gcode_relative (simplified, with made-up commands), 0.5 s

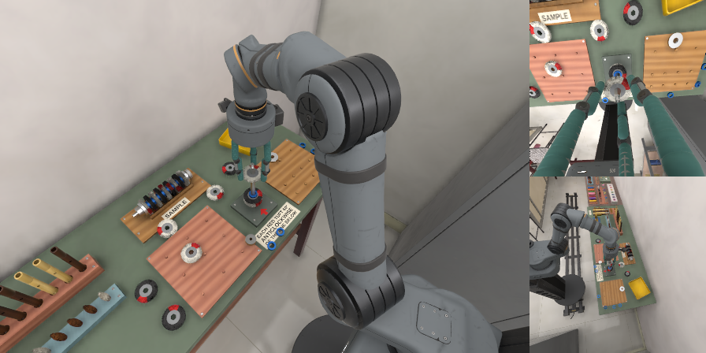R 547 -82 169, -1 0 -100, 61 -80 -1, 52. Base. Camera 252 240 726, 37 -47 -80, -77 -64 2

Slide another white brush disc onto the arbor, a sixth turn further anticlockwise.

G91 G1 X-0.5 Y-0.3 Z-77.6 A0.0 B0.0 C0.0 S46.4
